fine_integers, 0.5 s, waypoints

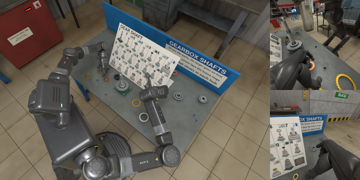R 539 -8 1044, 21 45 -87, 91 -42 0, 69, tips 15 -10 124, 15 104 124, 6 44 74, -10 40 66, -21 39 59. L 334 474 843, -51 0 -86, 1 100 0, 41, tips 15 -8 118, 15 -86 119, 6 -44 74, -10 -40 66, -21 -39 60. Base. Camera 124 -353 1924, 28 42 -86, 82 -57 -1
53857,-846,104376,-23558,-14961,-6292,6906,1492,-1046,12356,1501,10363,12439,636,4358,7378,-978,3979,6566,-2133,3881,5944,33426,47411,84257,-153,-26108,23,4142,1489,-831,11782,1490,-8586,11875,603,-4360,7416,-1012,-4032,6611,-2147,-3904,5985,0,0,0

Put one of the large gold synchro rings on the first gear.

54867,-2261,105470,-23588,-14956,-6306,6885,1435,-996,12397,1487,10314,12457,637,4359,7388,-980,3983,6583,-2112,3881,5946,26017,53988,82908,-7904,-24976,-2082,4186,1537,-831,11756,1484,-8603,11876,626,-4357,7481,-1046,-3999,6608,-2116,-3903,6037,-4,13,0
